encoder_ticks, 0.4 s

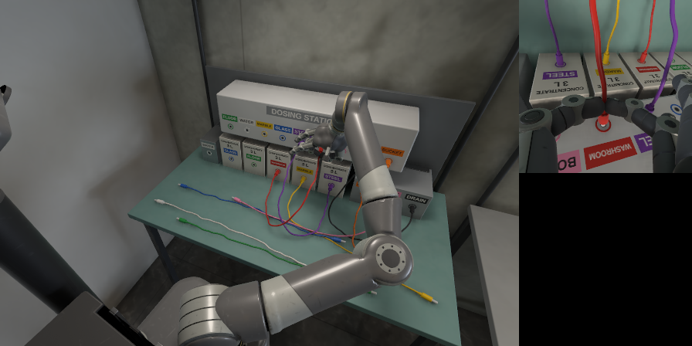R joints 50 84 118 86 -117 111 -95, 713 5 1061, 31 34 -89, -19 94 29, 0, tips 0 -13 159, 30 95 177, 0 8 162, -30 94 177. Torso joints 676. Base. Camera -73 -213 1648, 65 40 -65, 50 -86 -2
2619,3003,3387,3024,715,3313,968,0,0,-13,159,30,95,177,0,8,162,-30,94,177,676,0,0,2048

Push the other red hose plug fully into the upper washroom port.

2600,2999,3378,3004,714,3302,971,0,0,-1,151,30,94,177,0,-12,148,-30,94,177,676,0,0,2048
